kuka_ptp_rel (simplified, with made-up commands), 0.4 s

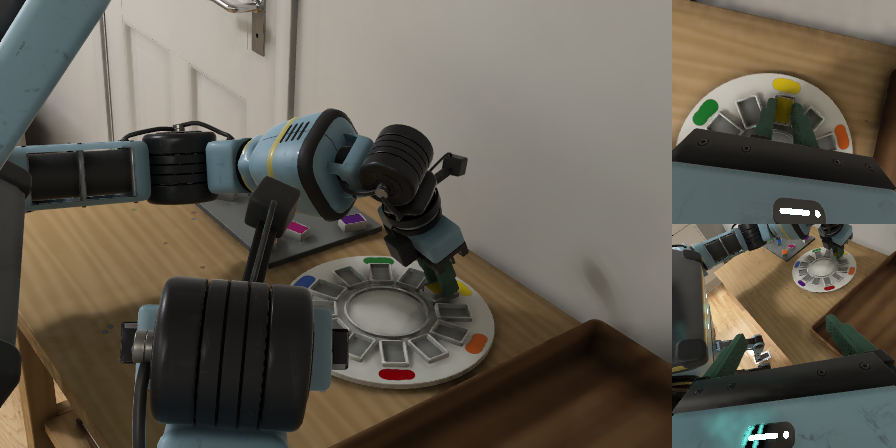R joints 105 56 -16 122 -57 91 -3, 388 -204 1088, 14 79 -60, 98 -19 -2, 110. L joints 116 20 -65 71 -130 95 60, 720 169 855, 43 13 -89, 30 -96 0, 23. Torso joints 262. Base. Camera 304 -690 1474, 26 83 -50, 96 -26 6

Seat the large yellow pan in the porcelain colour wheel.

R: PTP_REL {A1 0.09, A2 -0.03, A3 -0.03, A4 0.05, A5 -0.01, A6 -0.01, A7 0.09}
L: PTP_REL {A1 0.01, A2 0.00, A3 -0.07, A4 0.11, A5 -0.09, A6 0.13, A7 0.17}
L: GRIP(37.9)
